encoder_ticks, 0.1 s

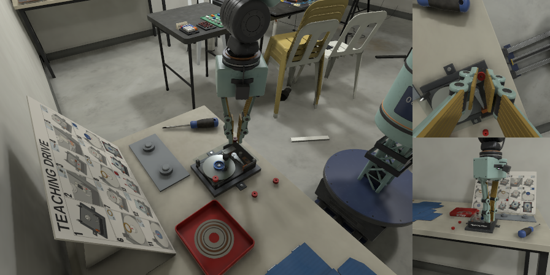R joints 16 48 98 0 34 -75, 812 -225 853, 0 0 -100, -85 52 0, 15. Torso joints 130. Base. Camera 1180 197 1360, -39 -62 -68, -84 55 -3
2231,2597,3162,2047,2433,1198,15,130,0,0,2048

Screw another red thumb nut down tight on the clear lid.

2231,2597,3162,2047,2433,1261,8,130,0,0,2048
